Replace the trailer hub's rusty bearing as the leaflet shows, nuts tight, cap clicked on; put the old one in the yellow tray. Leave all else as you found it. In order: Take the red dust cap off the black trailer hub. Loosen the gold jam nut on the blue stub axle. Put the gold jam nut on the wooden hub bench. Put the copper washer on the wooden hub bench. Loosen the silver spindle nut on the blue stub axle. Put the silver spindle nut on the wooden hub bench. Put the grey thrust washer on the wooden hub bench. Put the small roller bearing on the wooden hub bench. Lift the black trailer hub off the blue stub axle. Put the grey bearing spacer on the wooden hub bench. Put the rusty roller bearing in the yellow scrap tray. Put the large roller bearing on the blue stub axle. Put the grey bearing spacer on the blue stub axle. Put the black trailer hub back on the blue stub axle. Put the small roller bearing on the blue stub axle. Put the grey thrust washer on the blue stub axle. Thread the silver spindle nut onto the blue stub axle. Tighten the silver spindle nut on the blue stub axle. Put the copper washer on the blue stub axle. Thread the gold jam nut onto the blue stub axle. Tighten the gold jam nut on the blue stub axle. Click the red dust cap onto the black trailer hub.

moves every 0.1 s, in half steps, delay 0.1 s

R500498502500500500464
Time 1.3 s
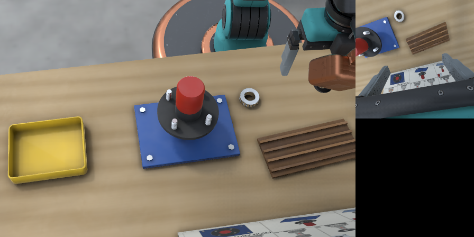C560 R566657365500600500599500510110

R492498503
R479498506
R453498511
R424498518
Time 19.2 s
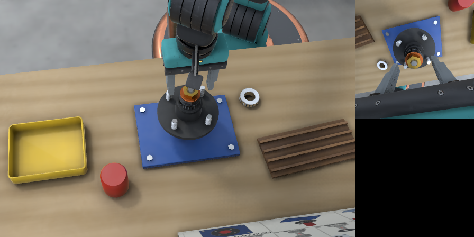C560 R513684371500600500401500483067

hold
hold
hold
R500498502500500500460
R500498502500500500460
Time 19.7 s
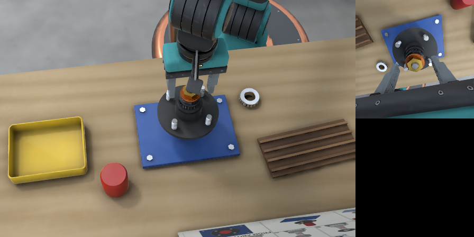C560 R513686372500600500401500484067

R500498502500500500460
R502498502500500500460
R502498502500500500472
hold
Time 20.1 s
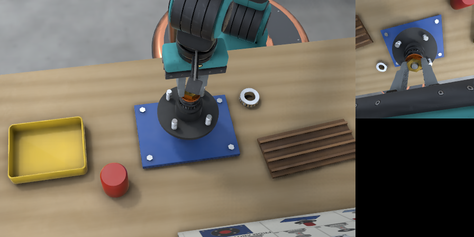C560 R513686372500600500401500484027

hold
R502498502500472500500
R502498502500428500500
R502498502500386500500
R502496501500364500500
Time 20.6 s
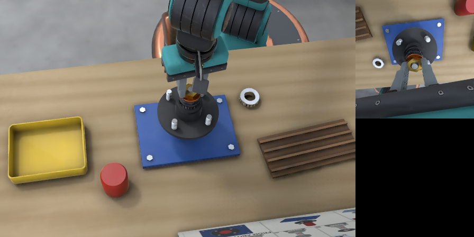C560 R513686372500600500407500464027

R502496501500358500500
R502496501500356500500
R501496502500354500500
R501496502500354500500
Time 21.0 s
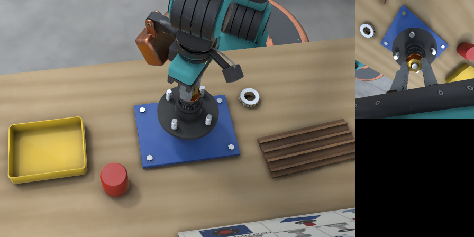C560 R513686371500600500459500409027

R503496501500354500500
R502496502500354500500
R502496502500354500500
R501496502500354500500
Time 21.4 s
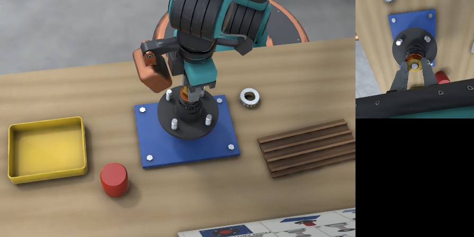C560 R513686371500600500538500407027

R501496503500354500500
R502496501500354500500
R503498503500354500500
R502496504500354500500
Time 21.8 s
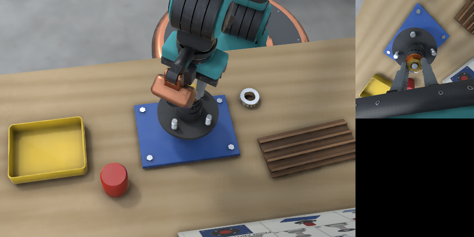C560 R513686371500600500593500464027

R501496502500354500500
R502496502500354500500
R502496502500354500500
R501496503500354500500
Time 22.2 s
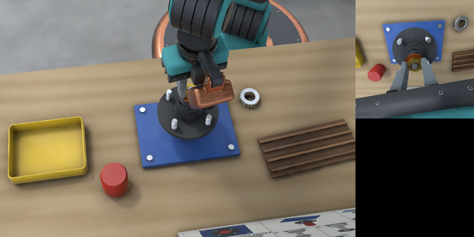C560 R513686371500600500591500542027

R501496503500354500500
R500496503500354500500
R501496502500354500500
R501496502500354500500
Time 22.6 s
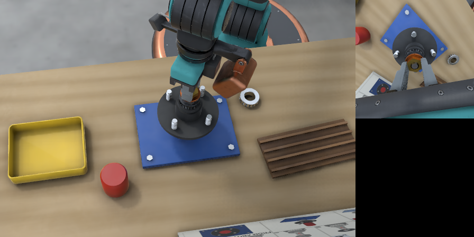C560 R513686371500600500532500595027

R500496502500354500500
R500496502500354500500
R500496502500354500500
R501496503500370500500
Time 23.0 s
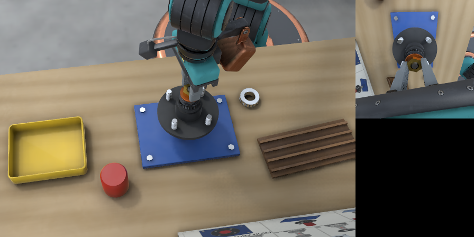C560 R513686371500600500454500589027

R501498503500412500500
R501498501500454500500
hold
hold
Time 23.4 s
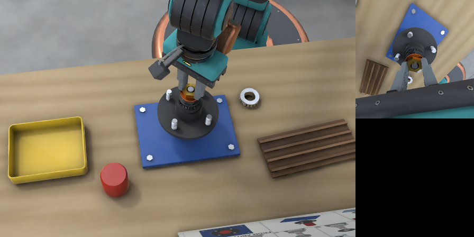C560 R513686372500600500418500557027

hold
R501498502500532500515
R501498502500568500500
R501498502500606500500
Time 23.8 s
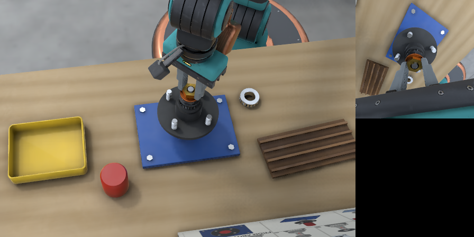C560 R513686371500600500422500562039

R501498501500628500500
R500498503500640500500
R501498503500644500500
R501496503500646500500
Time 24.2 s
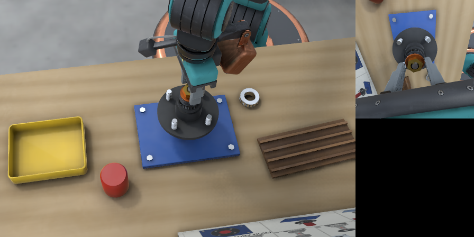C560 R513686371500600500479500598042

R502496502500648500500
R502496502498648500500
R501498502498648501500
R501498502498646501500
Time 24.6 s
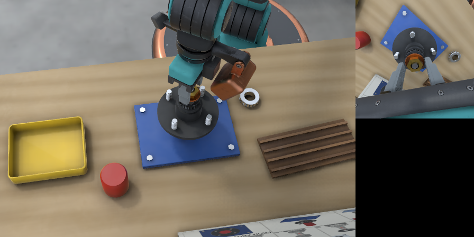C560 R513686371500600500557500582042

R501498502500648500500
R502498501500648500500
R501498503500648500500
R501498502500646500500
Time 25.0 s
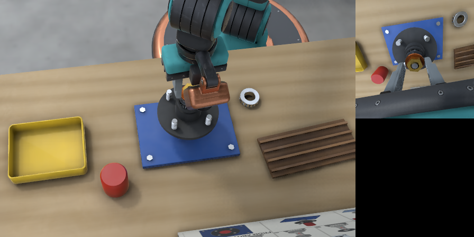C560 R513686371500600500599500515042

R502498504500646500500
R502498502500648500500
R501496502500648500500
R501496502500648500500
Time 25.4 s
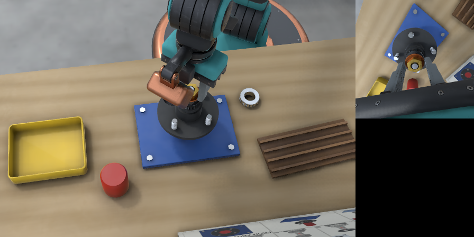C560 R513686371501600500579500438042

R501496501500648500500
R501498503502648501500
R501498503502646501500
R502498502500646500500
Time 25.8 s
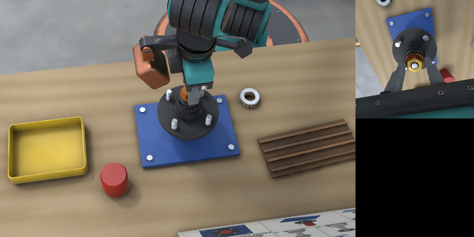C560 R513686371501600500508500400042

R502498502500646500500
R502498502500648500500
R501498502500646500500
R501498502500612500500
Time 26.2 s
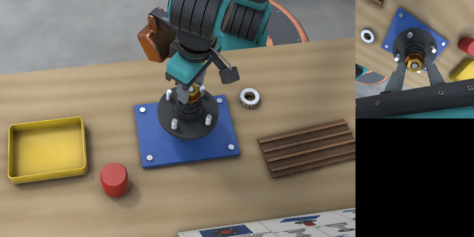C560 R513686371500600500433500425042

R501498501500566500500
hold
hold
R501496503
